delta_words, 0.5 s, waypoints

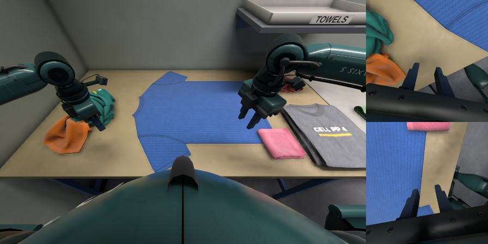R 208 324 279, 1 100 1, 35 0 -94, 34. L -302 362 296, -2 100 2, 70 3 -72, 34. Base. Head 0 50. Camera 1309, 0 77 64, 100 0 0

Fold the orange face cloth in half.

R right 0 L left 118 down 44 near 23 tipaway 1 ccw 33 tipleft 1 B500500500
